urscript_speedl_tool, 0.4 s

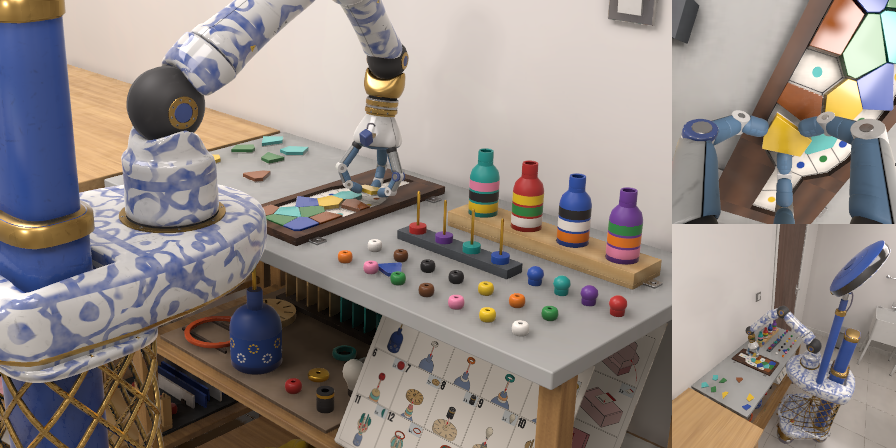R 64 679 1891, -11 98 -15, -68 3 73, 36, tips 0 -27 132, 22 13 132, -22 13 132. Base. Camera 708, 0 36 93, 100 0 0

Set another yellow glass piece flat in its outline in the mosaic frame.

speedl(in_tool([-0.002, 0.001, 0.020, 0.00, 0.00, 0.00]), a=5)
rq_move(216)
set_thumb([0.000, 0.000, 0.000])
set_index([0.000, 0.000, 0.000])
set_middle([0.000, 0.000, 0.000])
set_base([0.000, 0.000, 0.000])
